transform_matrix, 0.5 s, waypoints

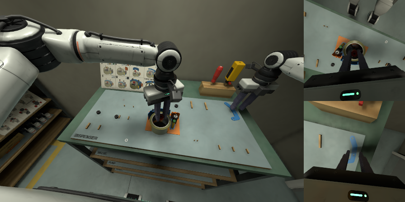R 570 -402 51, 0 -1 -100, 6 -100 1, 38. L 417 5 101, 0 0 -100, -49 87 0, 23. Base. Head 8 45. Camera 150 11 465, 70 9 -71, 13 -99 0
right matrix: 0.998 0.064 -0.005 0.570 0.064 -0.998 -0.006 -0.402 -0.005 0.006 -1.000 0.051; gripper: 0.038
left matrix: -0.873 -0.487 0.001 0.417 -0.487 0.873 -0.002 0.005 0.000 -0.002 -1.000 0.101; gripper: 0.023
base: 0.000 0.000 0.000
head: 0.131 0.793

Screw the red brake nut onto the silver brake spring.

right matrix: 0.998 0.058 0.001 0.570 0.058 -0.998 -0.003 -0.402 0.001 0.003 -1.000 0.051
left matrix: -0.848 0.530 0.003 0.418 0.530 0.848 -0.004 0.006 -0.005 -0.002 -1.000 0.099; gripper: 0.014
